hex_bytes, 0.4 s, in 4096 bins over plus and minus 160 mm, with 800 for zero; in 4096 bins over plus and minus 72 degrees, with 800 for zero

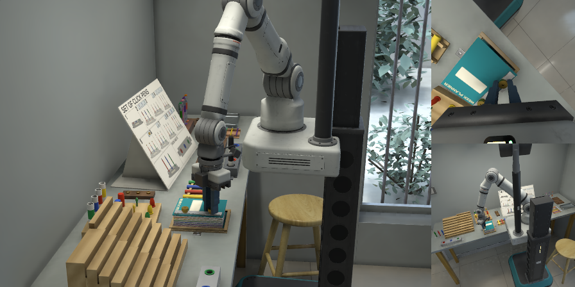R -16 684 1467, 0 100 0, 68 0 -73, 19. Base. Camera 1531, 0 32 95, 100 0 0

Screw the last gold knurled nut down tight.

7FE808801801800CE4FEF800800800
